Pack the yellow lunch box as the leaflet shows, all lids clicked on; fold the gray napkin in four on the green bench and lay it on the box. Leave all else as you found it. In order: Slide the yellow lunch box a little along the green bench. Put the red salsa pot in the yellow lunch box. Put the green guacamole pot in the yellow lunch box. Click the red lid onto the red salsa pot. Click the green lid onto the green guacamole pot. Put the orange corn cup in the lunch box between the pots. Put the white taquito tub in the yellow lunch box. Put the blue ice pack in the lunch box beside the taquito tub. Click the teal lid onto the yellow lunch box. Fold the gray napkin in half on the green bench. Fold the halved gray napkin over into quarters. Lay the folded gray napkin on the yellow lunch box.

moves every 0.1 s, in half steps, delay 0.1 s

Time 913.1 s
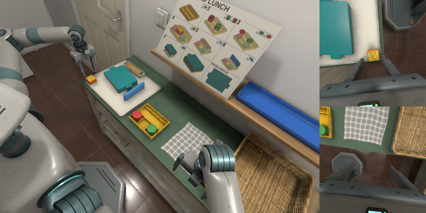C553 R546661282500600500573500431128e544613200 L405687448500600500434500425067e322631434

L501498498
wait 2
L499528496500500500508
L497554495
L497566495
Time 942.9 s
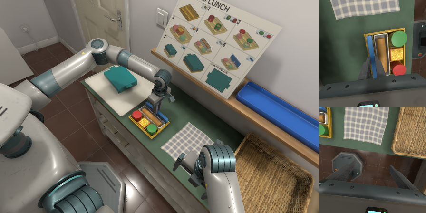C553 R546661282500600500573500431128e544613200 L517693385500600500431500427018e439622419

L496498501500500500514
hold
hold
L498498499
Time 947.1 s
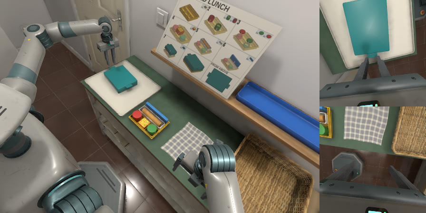C553 R546661282500600500573500431128e544613200 L435686476500600500423500436032e356627444

hold
hold
L500528500500500500536
L501554502
L499564502
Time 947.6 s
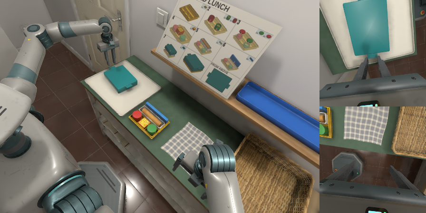C553 R546661282500600500573500431128e544613200 L435687475500600500423500436049e356627444

L499554502e505518504
L498534499
L499516498500500500500
hold
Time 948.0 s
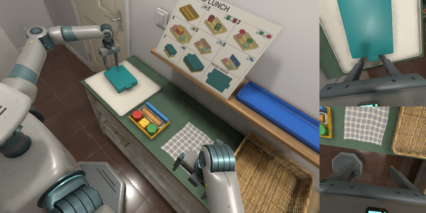C553 R546661283500600500573500431128e544613200 L436696476500600500423500436068e356630444

hold
hold
hold
R496478513501510502460 L498498499500500500460
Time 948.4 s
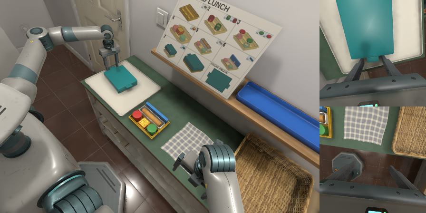C553 R546661282500600500573500431128e544613200 L436697476500600500423500436068e356631444

R494462529505520505460e509478527 L498498499500500500460
R490462551506532508460e517476542 L498496499500500500460
R487478567507540510475e521478550 L498490499500500500490
R486490577507546512500 L501460496500500500490
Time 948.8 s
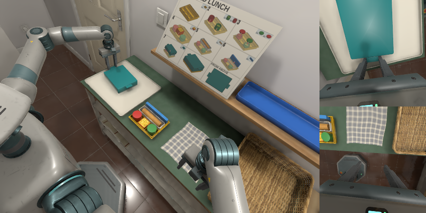C553 R545656288497600502564504424071e545611203 L436697476500600500423500436043e357631444

R485496581509548513500 L505428491500500500490
R485496583509550513500 L517402469500498500500
R485498583508548515500 L530396446500496500500
R485498583506548516500 L548416418e532458497
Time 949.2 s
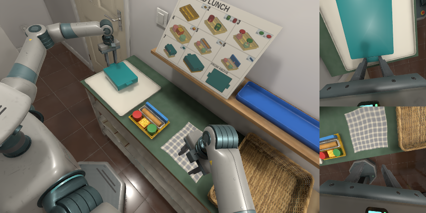C553 R543656301491599508542511410068e548606211 L437687474500600500424500435043e357627444

R485498583506548516500 L562444399498496499500e542462497
R485498583506548516500 L568470384498496499500
R485498583503548518500e505464555 L572486377498494499500
R485498581503548518500 L573494375
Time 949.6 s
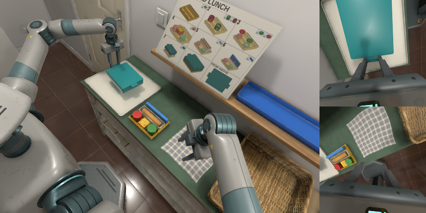C553 R541656314485598513515515402068e550601219 L447678458499600500425500434043e363621444

R485498581503548520500 L573496373498494499500
R485498583503548520500 L573498373
R487502584503548520500 L575498374498496499500e585484493
R485508581500546521500 L575498374499496498500e588482490
